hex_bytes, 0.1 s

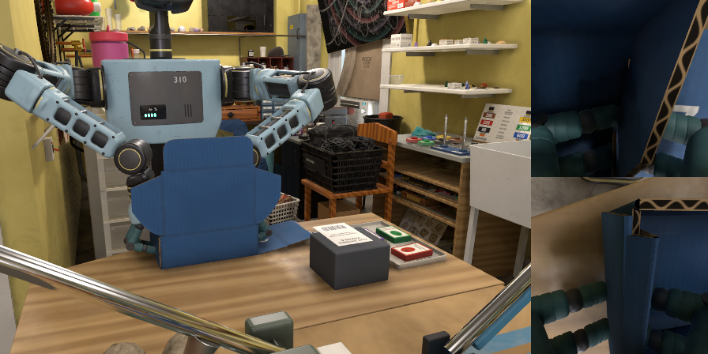R -232 399 922, 19 98 0, 91 -18 37, 9, tips 19 -14 106, 19 11 105, -19 11 105, -19 -14 106. L -52 419 990, 2 100 0, 92 -2 38, 0, tips 18 7 105, 19 -5 105, -19 -5 105, -19 7 106. Base. Camera 1290, 0 24 97, 100 1 0

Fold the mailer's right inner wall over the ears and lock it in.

8007FA81484C81C7F1FFF800800800800800800800800800800800800800800800800800800FFF800800800800800800800800800800800800800800800
